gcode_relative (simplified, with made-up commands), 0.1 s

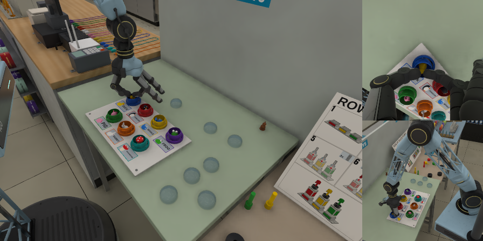R 538 186 40, 0 0 -100, 87 -50 0, 4, tips 0 -16 158, 30 121 160, 0 12 160, -30 119 162. Base. Camera 381 -567 548, 35 67 -65, 90 -44 2

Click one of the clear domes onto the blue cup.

G91 G1 X0.0 Y0.0 Z0.0 A0.0 B0.0 C0.0 S0.0
M100 (thumb) 0.0 1.1 -0.2
M100 (index) 0.0 -2.9 2.1
M100 (middle) 0.0 -0.9 -0.2
M100 (ring) 0.0 -2.5 1.9
